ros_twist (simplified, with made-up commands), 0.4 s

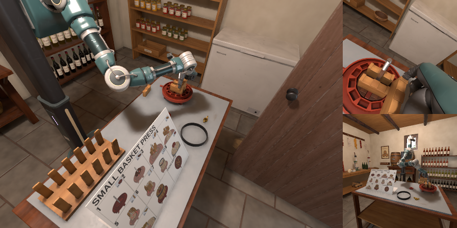R 348 -571 984, -1 14 -99, 100 -3 -1, 55, tips 16 1 125, 15 96 126, 6 45 63, -10 43 56, -22 42 51. Base. Camera -419 -841 1549, 64 27 -72, 46 -88 8

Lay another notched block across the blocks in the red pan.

twist: {linear: {x: 0.125, y: 0.034, z: -0.035}, angular: {x: 0.02, y: 0.00, z: -0.03}}
gripper: {position: 0.039}
thumb: {thumb_x: -0.002, thumb_y: -0.004, thumb_z: 0.002}
index: {index_x: 0.000, index_y: 0.000, index_z: 0.000}
middle: {middle_x: 0.000, middle_y: 0.000, middle_z: 0.000}
ring: {ring_x: 0.000, ring_y: 0.000, ring_z: 0.000}
little: {little_x: 0.000, little_y: 0.000, little_z: 0.000}
cmd_vel: {linear: {x: 0.000, y: 0.000}, angular: {z: 0.000}}
